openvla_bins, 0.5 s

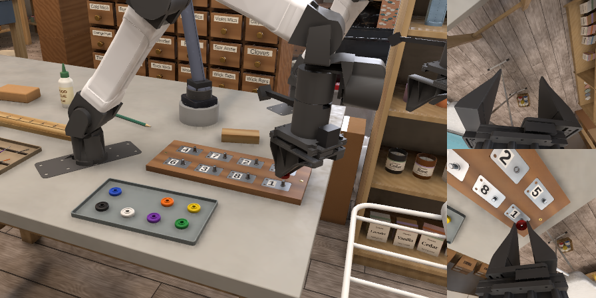R 106 36 702, -4 89 45, 81 -23 53, 21. L 415 -97 829, -3 87 49, 85 -23 47, 75. Camera 388, 4 -89 -45

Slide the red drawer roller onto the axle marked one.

128 133 129 124 141 140 54 128 128 128 128 128 128 255
